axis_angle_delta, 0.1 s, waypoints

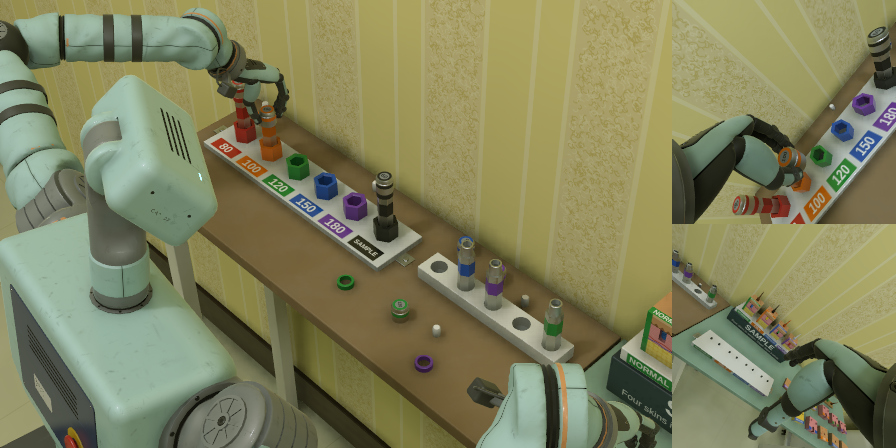R 317 -471 329, 0 0 -100, 100 0 0, 81, tips 13 -10 103, 18 89 104, 3 90 105. L 478 419 152, 0 -1 -100, -100 -1 0, 20, tips 13 -21 104, 20 -55 105, 6 -54 105. Base. Camera -212 -875 1237, 39 63 -67, 82 -57 -5

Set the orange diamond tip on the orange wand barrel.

right position: 0.0 0.0 0.0; rotation: -0.97 -0.23 -0.10 0.1
left position: 2.5 5.9 0.4; rotation: 0.06 0.11 -0.99 2.3; gripper: 0.6; thumb: 0.1 -0.9 -0.2; index: 0.0 0.4 -0.2; middle: 0.0 0.3 -0.2
base: 0.0 -0.1 0.0
